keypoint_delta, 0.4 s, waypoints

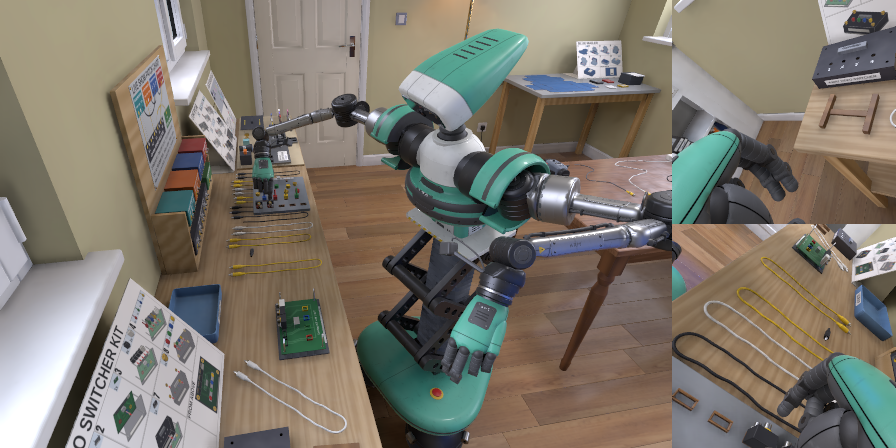R -244 739 1352, 0 100 -1, 16 -1 -99, 17, tips 15 24 124, 15 69 125, 6 43 74, -10 40 66, -21 39 59. L 222 603 478, -1 100 0, 59 1 80, 22, tips 15 -28 124, 24 -65 125, 7 -65 125, -10 -40 66, -21 -39 59. Base. Camera 805, 0 54 84, 100 -1 0

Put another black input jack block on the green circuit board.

R500533498499499505502499497t500500500i500499499m500500500l501500500 L500500500498500496503500503t500500500i500501500l500500500 B500500500
